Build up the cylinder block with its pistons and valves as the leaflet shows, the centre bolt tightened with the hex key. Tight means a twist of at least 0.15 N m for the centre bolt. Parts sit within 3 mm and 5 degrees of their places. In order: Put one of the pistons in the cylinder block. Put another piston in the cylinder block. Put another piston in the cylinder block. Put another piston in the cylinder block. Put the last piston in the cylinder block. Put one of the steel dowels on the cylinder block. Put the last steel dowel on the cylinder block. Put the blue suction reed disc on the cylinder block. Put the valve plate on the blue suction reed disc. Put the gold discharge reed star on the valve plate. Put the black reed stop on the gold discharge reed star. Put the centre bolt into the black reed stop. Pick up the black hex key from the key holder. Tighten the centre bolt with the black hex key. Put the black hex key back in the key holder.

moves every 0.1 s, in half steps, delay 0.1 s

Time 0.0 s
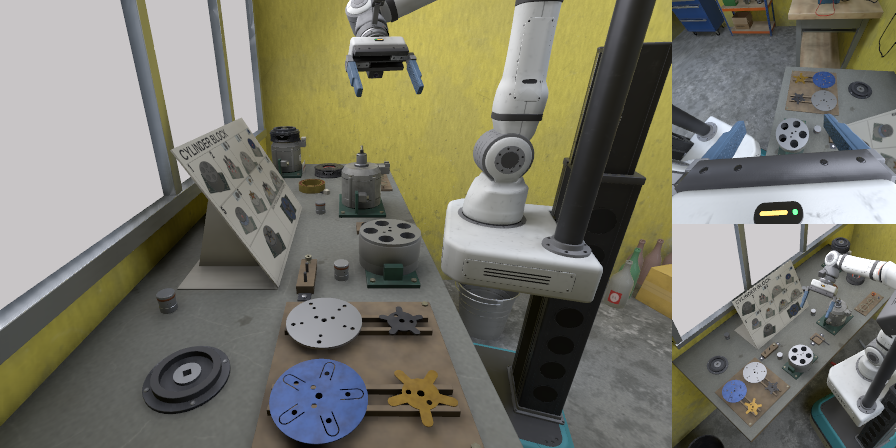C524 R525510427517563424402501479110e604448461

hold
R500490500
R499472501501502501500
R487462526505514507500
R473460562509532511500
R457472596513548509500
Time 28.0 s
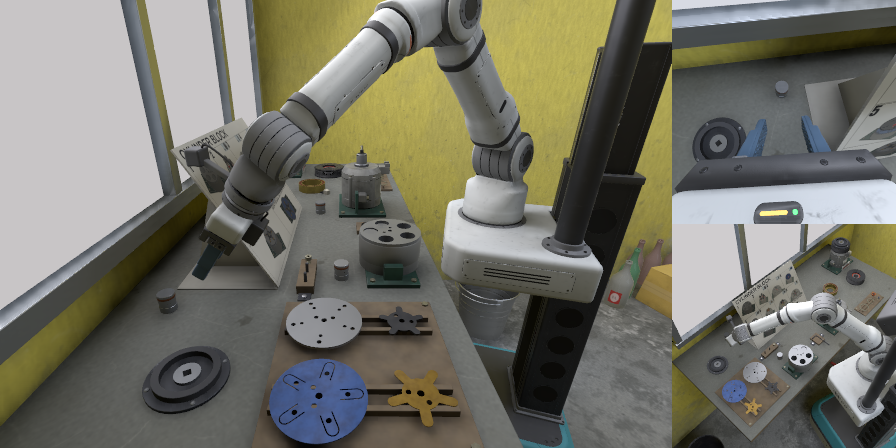C524 R444571370445582514516494599048e541482414

R436540515490522493500
R462536512
R483524507
R493510502
R497500500
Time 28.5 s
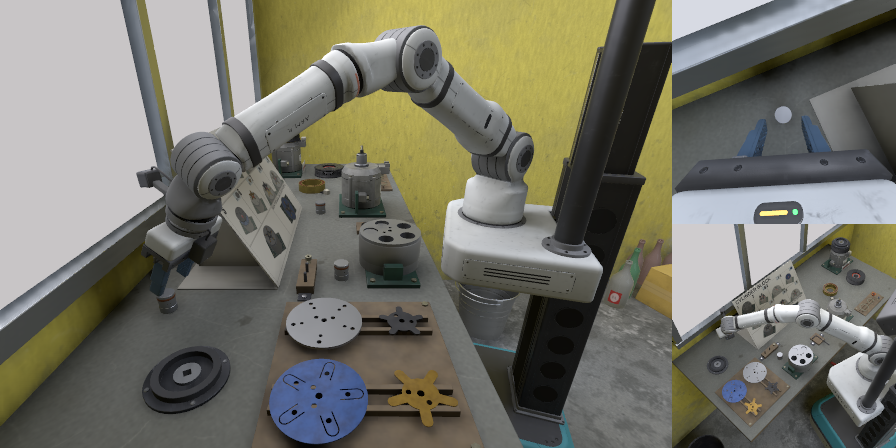C524 R429580373453587516533500595048e529498412

hold
hold
R496506502
R493514502
R486526504
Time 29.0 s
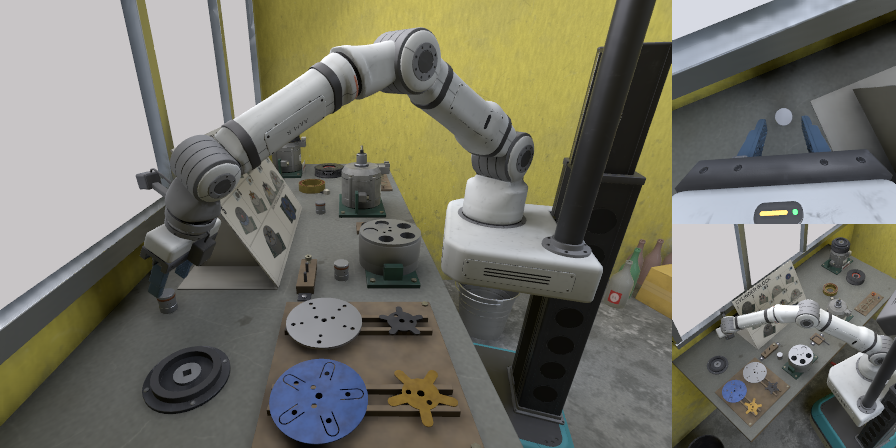C524 R428581373453587516532500595048e528499412

R483534504
R483530504
R489520503
R496508502
hold
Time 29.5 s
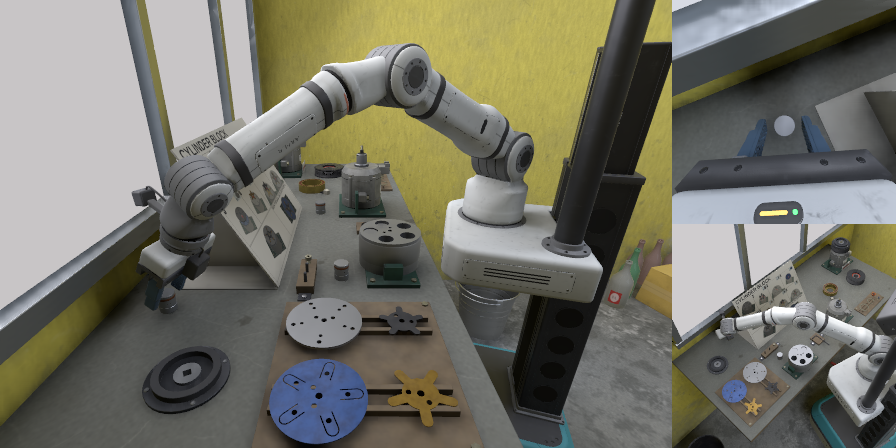C524 R425588374453587516532500595048e525504412

R500500500
R500500500500500500470
hold
hold
R500500500
hold
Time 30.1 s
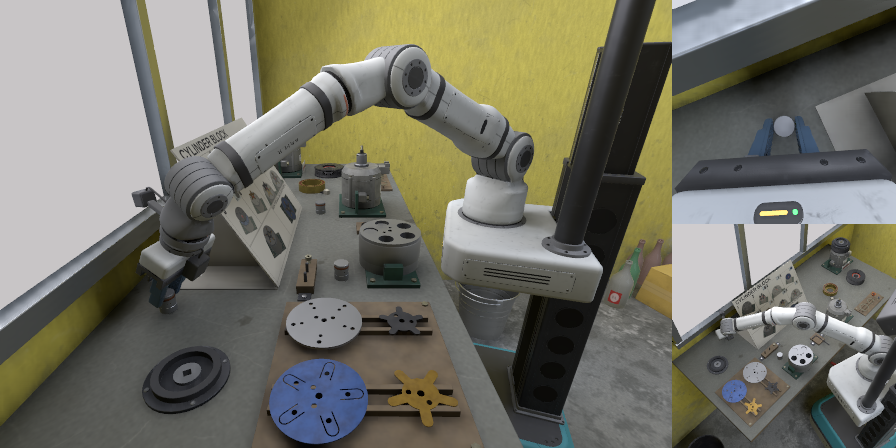C524 R424588374453587516532500595028e525504412

hold
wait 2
R500482500
R501464499
R515446495500498500500
R533444490500496500500
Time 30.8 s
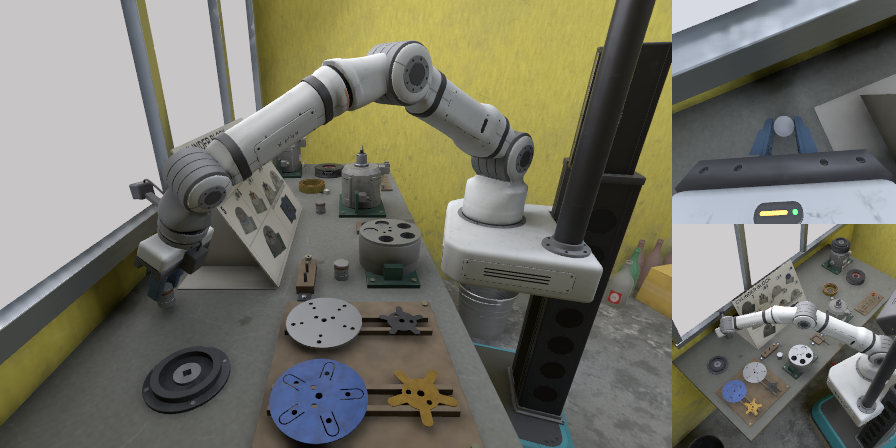C524 R425583373453587516532500595028e526503412

R570448482501492499500
R604454478504488498500
R625458484506488497500
R630462491504488498500
R630468502503486500500
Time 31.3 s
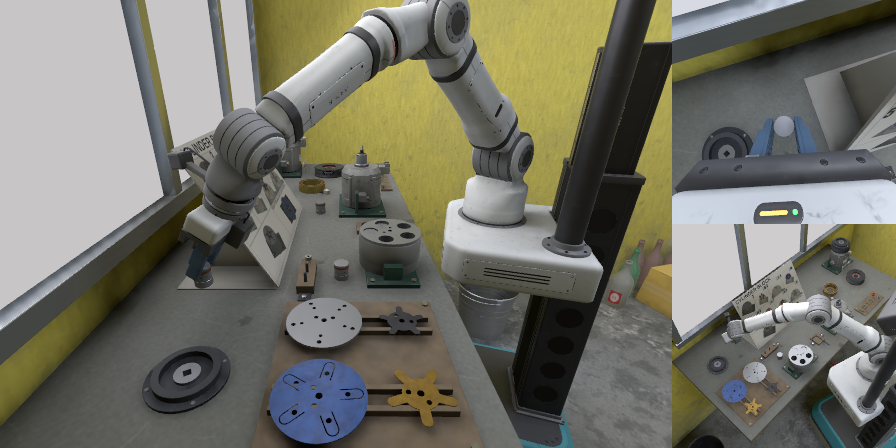C524 R450570369452586514523497597028e544480414

R631470510503486500500
R630470520500486500500
R627472529500488500500
R627474539497488500500
R624478548497488500500
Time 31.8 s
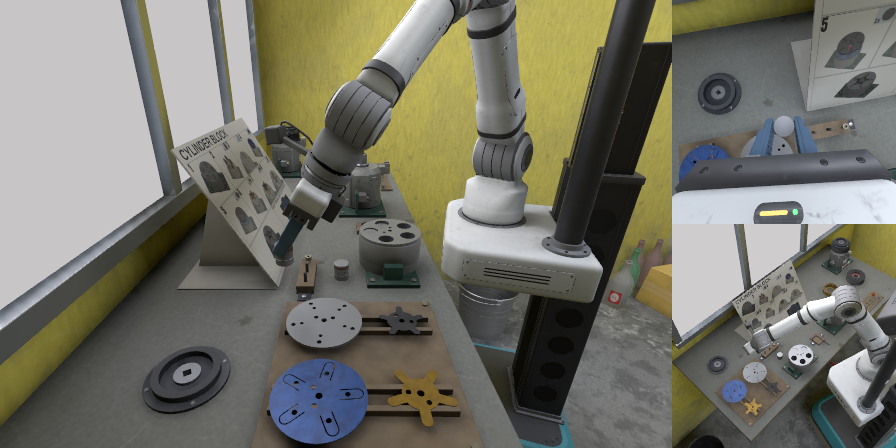C524 R483563374449586508511498599028e566461426

R620482558497490500500
R615484566497490500500
R609490574496492499500
R602496581496494499500
R585508579500496497500
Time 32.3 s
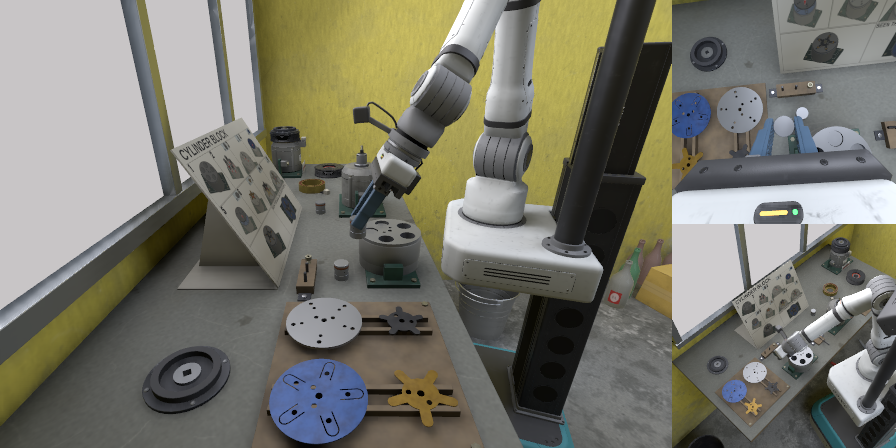C524 R510560389448586501503501600028e584452442

R564518569501498496500
R535528542
R514532518503500497500
R501524501
hold
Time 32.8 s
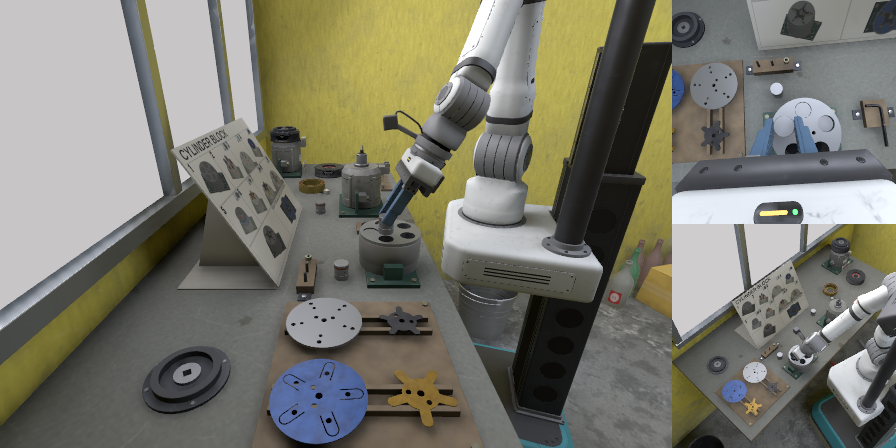C524 R521566400450587501501500600028e592449452

R500500500
hold
hold
R500502500
R501504496
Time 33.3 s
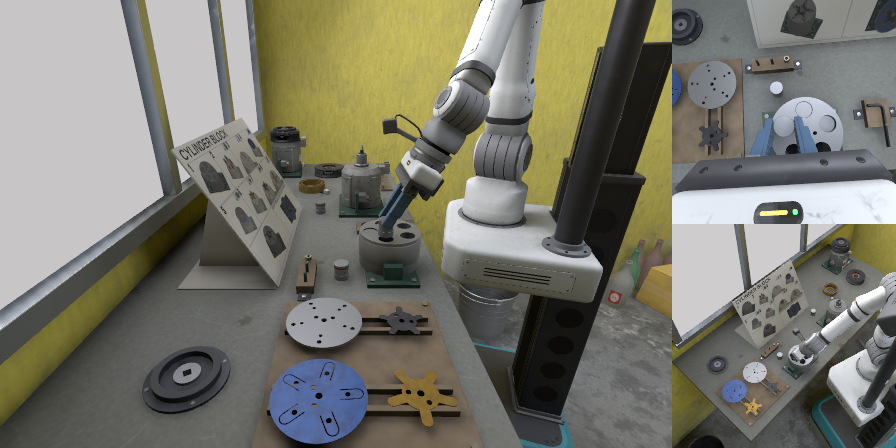C524 R521566400450587501501500600028e591449451

R501508496
R500508497
R500508500
R500508500
R500510500
